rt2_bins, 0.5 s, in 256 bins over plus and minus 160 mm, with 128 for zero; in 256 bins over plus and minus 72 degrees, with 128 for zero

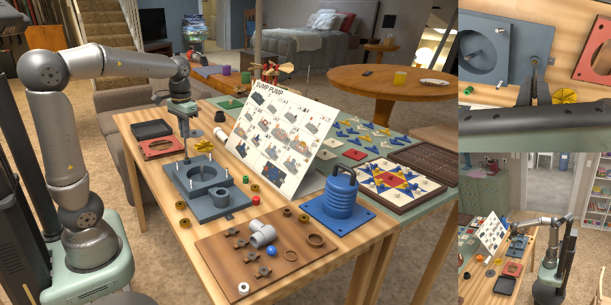R 400 105 135, 1 0 -100, -26 97 0, 7. Base. Camera 105 -767 542, 42 78 -47, 88 -48 -1

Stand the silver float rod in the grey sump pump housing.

0 128 128 128 128 128 128 215 128 128 128
